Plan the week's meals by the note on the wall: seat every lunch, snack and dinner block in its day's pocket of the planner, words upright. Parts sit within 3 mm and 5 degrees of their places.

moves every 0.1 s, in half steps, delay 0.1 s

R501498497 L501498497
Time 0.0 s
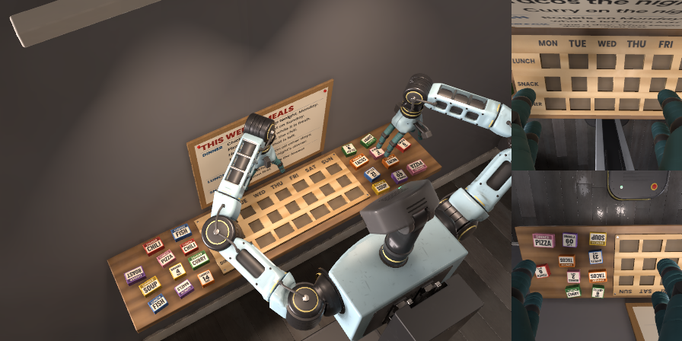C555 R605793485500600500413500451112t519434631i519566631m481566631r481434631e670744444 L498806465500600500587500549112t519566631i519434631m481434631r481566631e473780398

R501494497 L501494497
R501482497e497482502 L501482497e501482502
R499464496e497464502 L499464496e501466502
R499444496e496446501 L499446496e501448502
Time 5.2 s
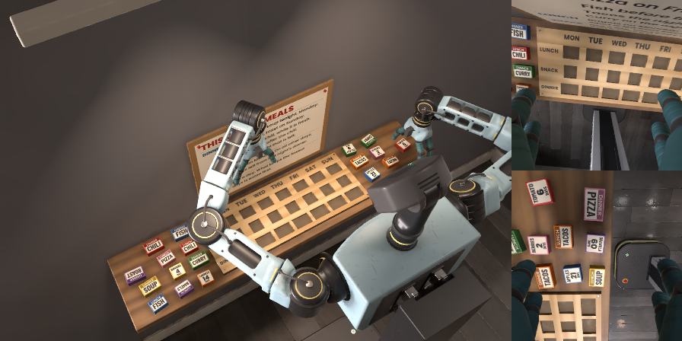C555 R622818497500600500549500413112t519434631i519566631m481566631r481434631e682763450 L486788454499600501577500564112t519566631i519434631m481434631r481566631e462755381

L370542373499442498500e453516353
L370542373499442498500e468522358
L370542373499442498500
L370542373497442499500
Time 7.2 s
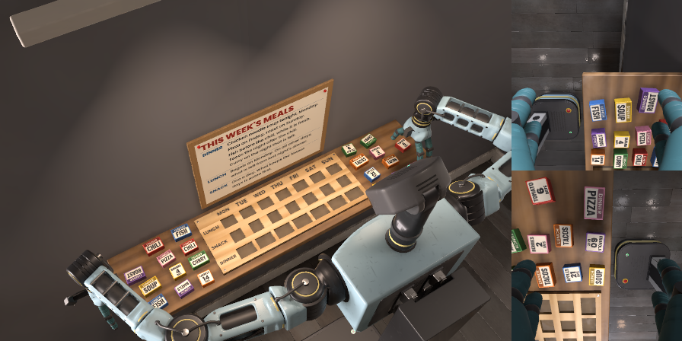C555 R621818497500600500549500413112t519434631i519566631m481566631r481434631e682763450 L395818368501600501451500587112t519566631i519434631m481434631r481566631e460763327

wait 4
L503498498
hold
hold
hold
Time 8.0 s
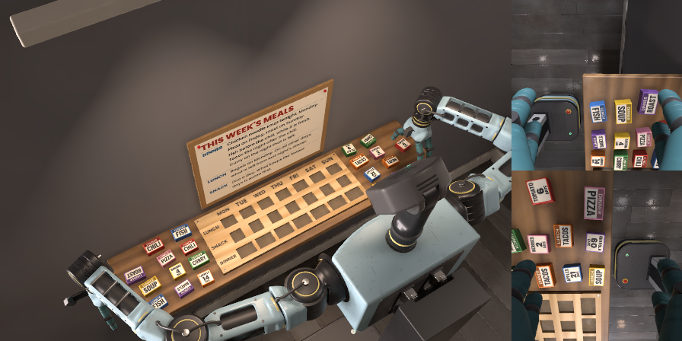C555 R621818497500600500549500413112t519434631i519566631m481566631r481434631e682763450 L395818368500600501451500587112t519566631i519434631m481434631r481566631e460763326

B501499500
B506493500
B515481499
B524469499
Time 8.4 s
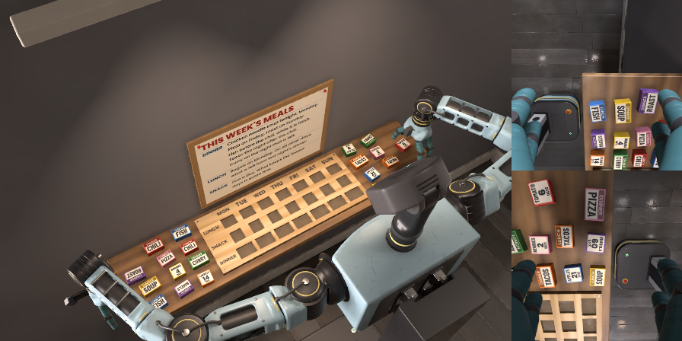C555 R622817499500600501549501413112t519434631i519566631m481566631r481434631e684763454 L396819371501600501451499587112t519566631i519434631m481434631r481566631e461763331

B530461499
B532459499
B529463499
B521473499
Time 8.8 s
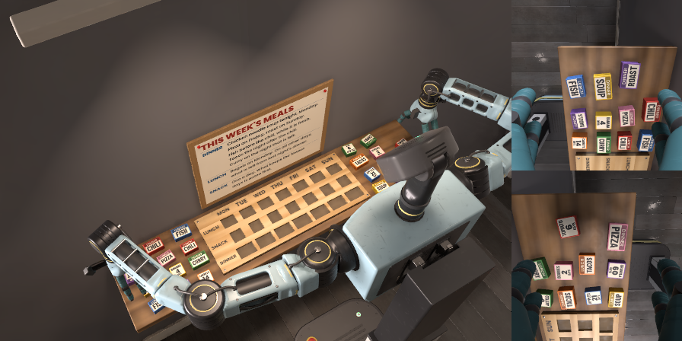C555 R632819521500600499549500413112t519434631i519566631m481566631r481434631e692763473 L406818394500600500451500587112t519566631i519434631m481434631r481566631e469763350

B511486500
hold
hold
hold
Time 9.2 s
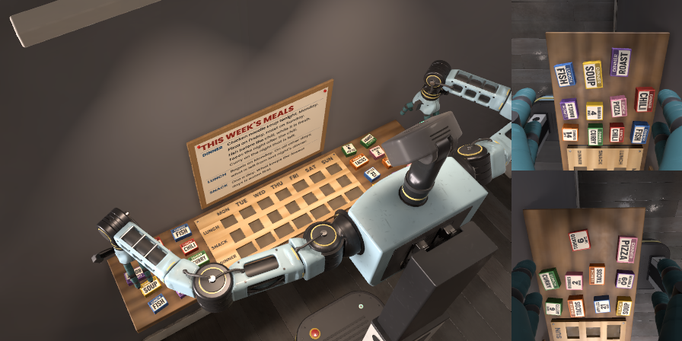C555 R633817523500600500549500413112t519434631i519566631m481566631r481434631e694763477 L407818395500600501451499587112t519566631i519434631m481434631r481566631e471763354

hold
L505496511
hold
hold
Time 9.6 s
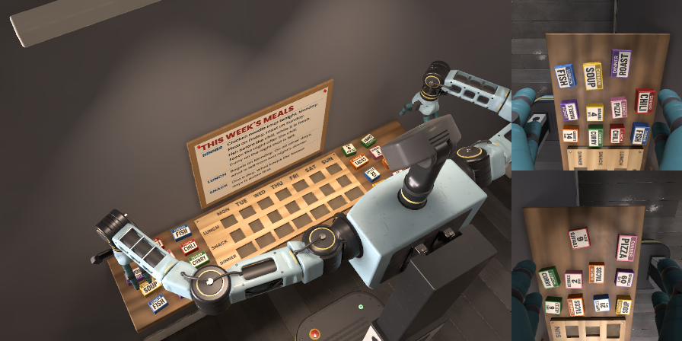C555 R633818524500600500549500413112t519434631i519566631m481566631r481434631e694763477 L407818397500600500451500587112t519566631i519434631m481434631r481566631e471763354

hold
hold
hold
hold
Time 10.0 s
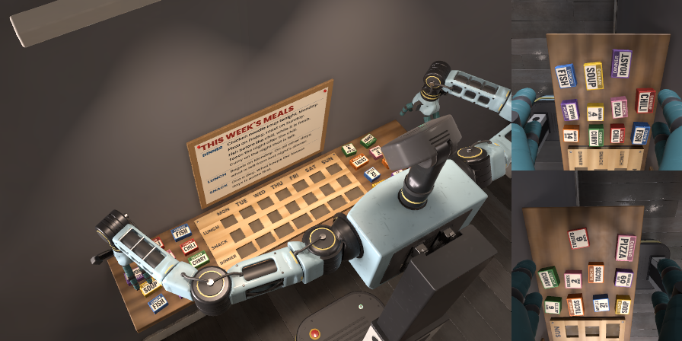C555 R633818524500600500549500413112t519434631i519566631m481566631r481434631e694763477 L407818396500600501451500587112t519566631i519434631m481434631r481566631e471763354

hold
R495508489500512500500t500502500i500498500m500498500r500502500 L507506496t500498500i500503500m500502500r500497500
R486520476500528500500t500512500i500488500m500488500r500512500 L509518489500498500500t500488500i500512500m500512500r500488500
R467538454500552500500 L514538481500494500500t500488500i500512500m500512500r500488500
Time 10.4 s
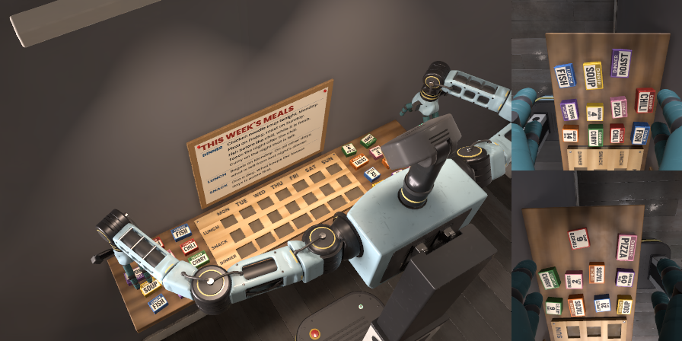C555 R632819523500600500544500410108t519438632i519562632m481562632r481438632e694764477 L407819396500600500451500587108t519562631i519438631m481437631r481562631e471763353

R453556437500574500500t500511500i500489500m500489500r500511500 L519554475500492500500t500489500i500511500m500511500r500489500
R443568425500592500500t500511499i500490499m500490499r500510499 L522566471500490500500t500489500i500511500m500511500r500489500
R439574418500600500500t500511500i500489500m500489500r500511500 L524572467500490500500t500489500i500511500m500511500r500489500
R436576415501604502500t500511500i500489500m500489500r500511500 L526574466500490500500t500489500i500511500m500511500r500489500
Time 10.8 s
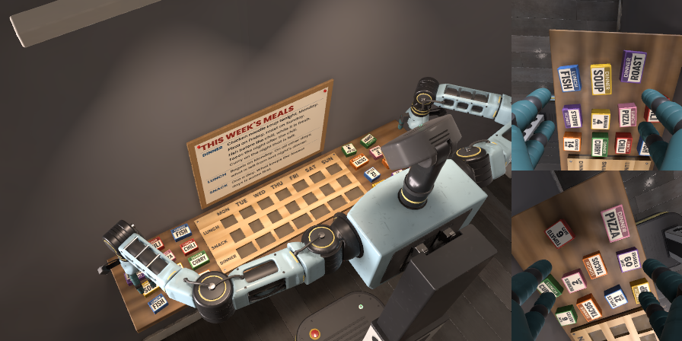C555 R623829512501600500498500400079t519454631i519548631m481548631r481452631e692767479 L410829392500600500447500585078t519546631i519452631m481452632r481548631e473764349

R436576415501604502500t500505500i500488500m500488500r500512500 L527574468500490500500t500489500i500511500m500511500r500489500
R436576415499606503500t500505500i500496500m500496500r500504500 L527574468500490500500t500489500i500511500m500511500r500489500
R437574417499604503500t500505500i500496500m500496500r500504500 L527572468500490500500t500490500i500511500m500511500r500489500
R440564420499600503500i500495500m500495500r500505500 L525564469500490500500t500495500i500505500m500505500r500495500
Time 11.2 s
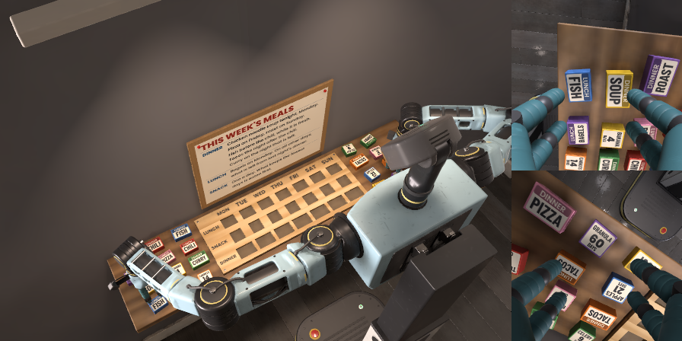C555 R612842498501600500442501419063t519461631i519540631m481540631r481460631e687776484 L414842387500600500442500582052t519533631i519465632m481464632r481535632e475764346

R446554426499590503500t500511498i500481497m500481497r500519497 L523552470500492500500t500497500i500505500m500505500r500495500
R457546442499572503500t500504499i500494499m500494499r500506499 L519544478500494500500t500497499i500504499m500504499r500496499
R472542458498550501500t500498500i500503500m500503500r500497500e471536510 L515538483500496500500t500492498i500511498m500511498r500489498
R486528478500528500500i500508501 L509526492t500499500i500502500m500502500r500498500
